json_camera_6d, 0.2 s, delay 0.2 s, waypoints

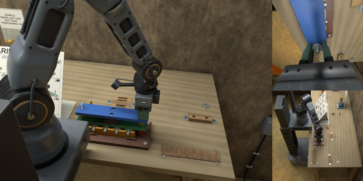R 25 76 824, -3 80 60, 13 -59 79, 29. Base. Camera 1522, 3 -80 -60
{"arm": {"position": [0.025, 0.076, 0.824], "rotation": [-0.991, -0.104, 0.082, 0.128, -0.595, 0.794], "gripper": 0.029}, "base": [0.000, 0.000, 0.000]}

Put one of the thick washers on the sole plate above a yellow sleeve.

{"arm": {"position": [0.026, 0.075, 0.823], "rotation": [-0.990, -0.107, 0.092, 0.137, -0.591, 0.795], "gripper": 0.037}, "base": [0.000, 0.000, 0.000]}
